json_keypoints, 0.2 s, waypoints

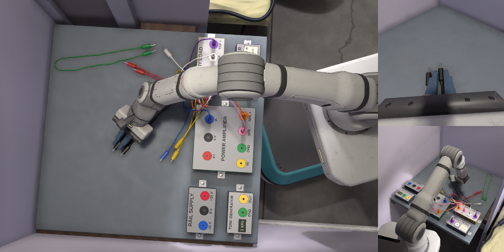R 745 -90 18, 65 40 -64, 52 -85 0, 11. Base. Camera 551 51 1427, -2 -9 -100, -96 27 -1
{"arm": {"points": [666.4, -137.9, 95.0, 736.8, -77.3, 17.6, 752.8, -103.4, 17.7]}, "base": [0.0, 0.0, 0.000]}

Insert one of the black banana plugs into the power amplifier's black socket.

{"arm": {"points": [657.1, -134.2, 123.8, 731.3, -79.7, 46.2, 741.8, -96.8, 46.9]}}
